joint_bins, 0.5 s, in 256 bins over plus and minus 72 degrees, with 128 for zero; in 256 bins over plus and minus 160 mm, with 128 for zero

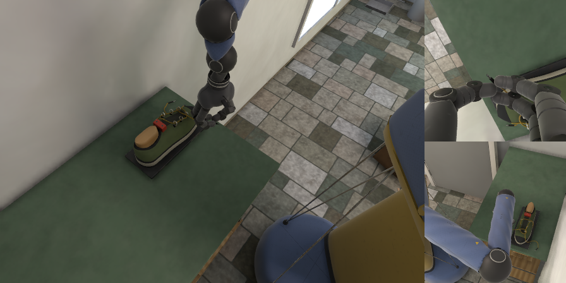R joints 93 55 -117 126 -69 -15 131, 567 -309 97, 3 -1 -100, 89 46 3, 0, tips 0 -9 158, 15 8 159, -15 6 159. Torso joints 825. Base. Camera 585 218 792, -2 -54 -84, -100 -4 5

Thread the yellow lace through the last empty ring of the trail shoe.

117 124 125 123 136 121 127 0 128 128 128 128 128 128 128 128 128 129 128 128 128
